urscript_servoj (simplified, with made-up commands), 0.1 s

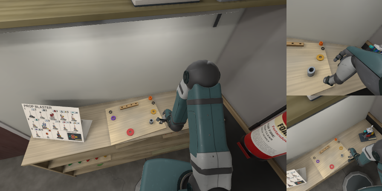R joints -14 47 137 -46 32, 468 135 123, 8 35 -93, 98 -19 1, 42, tips 15 8 125, 15 86 125, 6 43 74. Torso joints 781. Base. Head 11 51. Camera 15 187 927, 61 12 -78, 19 -98 0
servoj([-0.2487, 0.8219, 2.3880, -0.8052, 0.5611])
rq_move(143)
set_thumb([0.015, 0.008, 0.125])
set_index([0.015, 0.086, 0.125])
set_middle([0.006, 0.043, 0.074])
set_torso([0.781])
set_base([0.000, 0.000, 0.0000])
set_head([0.1892, 0.8947])

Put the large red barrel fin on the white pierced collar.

servoj([-0.4004, 0.8834, 2.3632, -0.8382, 0.5691])
rq_move(142)
set_thumb([0.015, 0.007, 0.125])
set_index([0.015, 0.086, 0.126])
set_base([0.000, 0.000, 0.0001])
